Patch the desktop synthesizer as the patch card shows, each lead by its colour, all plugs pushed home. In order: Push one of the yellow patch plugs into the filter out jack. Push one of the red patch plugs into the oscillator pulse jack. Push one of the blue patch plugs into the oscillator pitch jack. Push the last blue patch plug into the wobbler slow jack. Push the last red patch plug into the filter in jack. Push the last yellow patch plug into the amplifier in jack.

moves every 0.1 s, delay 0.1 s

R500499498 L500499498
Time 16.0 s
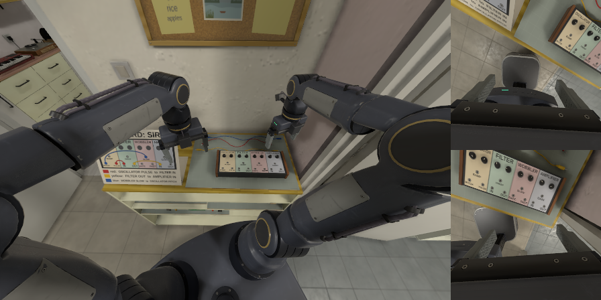C551 R555612353500600500592500539110e565534278 L469601329500600500592500539110e436533258

B504502494
B513507479
R498499500 L498500500 B523513462
B531516450
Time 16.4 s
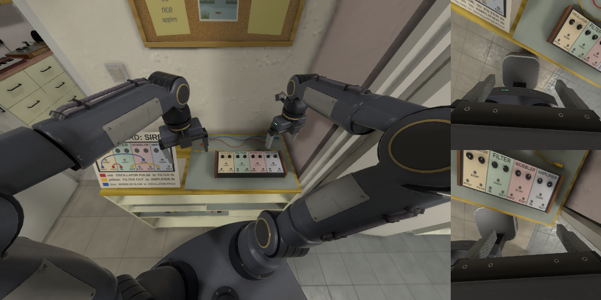C550 R555612353500600500592500539110e564534279 L469601329500600500592500539110e436533257

B533517447
B529515454
B520511467
B508504486
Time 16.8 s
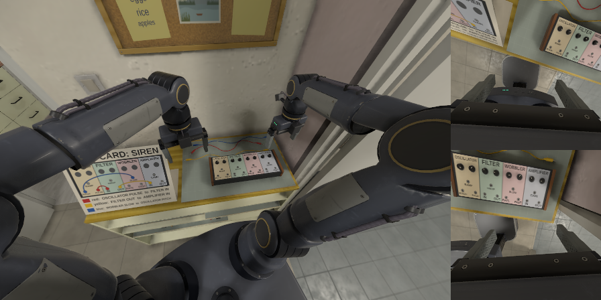C551 R555612353500600500592500539110e565534277 L469601328500600500592500539110e437533258

hold
hold
hold
hold
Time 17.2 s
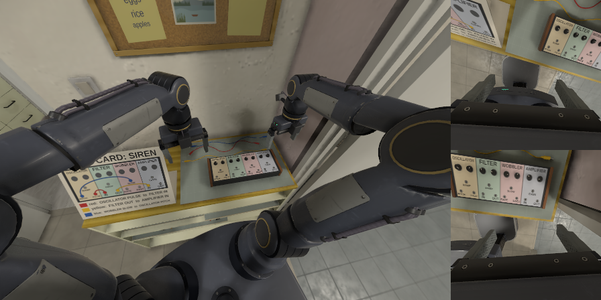C551 R555612353500600500592500539110e564534278 L469601328500600500592500538110e436533258

hold
hold
hold
R486506502498504501460 L488495494500500500460
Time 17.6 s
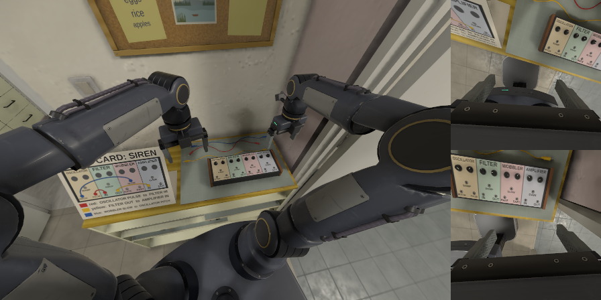C551 R555612353500600500592500539110e565534278 L469601328500600500592500539110e436533258

R473513506495509503460 L475491489500500500460
R466516508493513503460 L464487485500500500460
R465517507493515504500 L459485482
R464517507493515505500 L457484480
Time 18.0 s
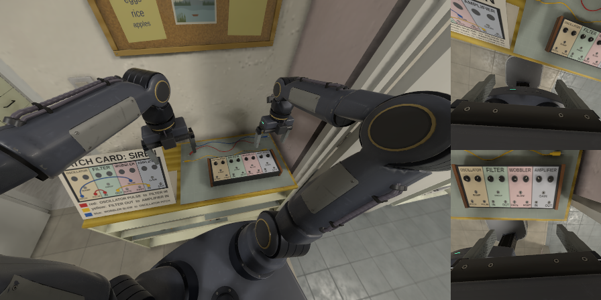C551 R546617356496600493596505527110e564535287 L460598325500600500592500538110e431532252

R465516508492515505460 L458484480500500500460
R466516508492516505460 L458484481500500500460
R466516508493516505460 L457485481500500500460
R466517508492515505466 L457484480500500501469
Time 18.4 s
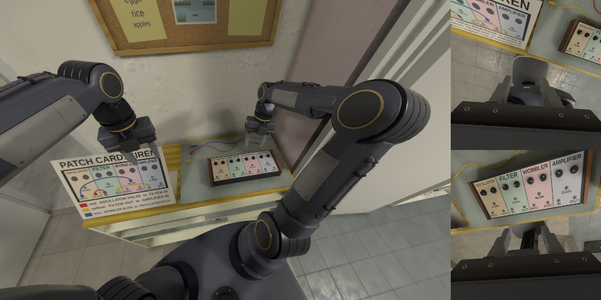C551 R529626360485597482599515499048e561538300 L439590316501600500592499538046e424532240

R467516508492515504500 L459484481
R467516508493515504500 L461485483
R466516508493516505500 L463486483
R466516508492516505500 L471490486
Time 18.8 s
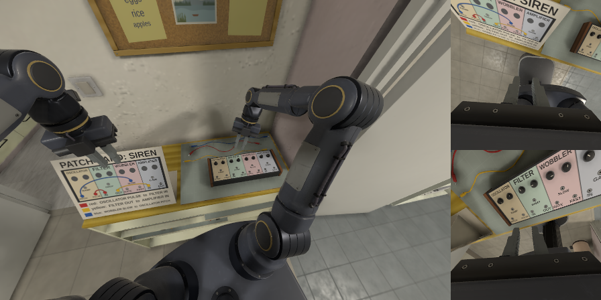C551 R516633363476594476596519477022e557542313 L423584309500600500592500538022e420533231

R467517508492515505500 L481492491
R467516509493515505500 L491496496
R467516509492516505500
R467516509492516505500
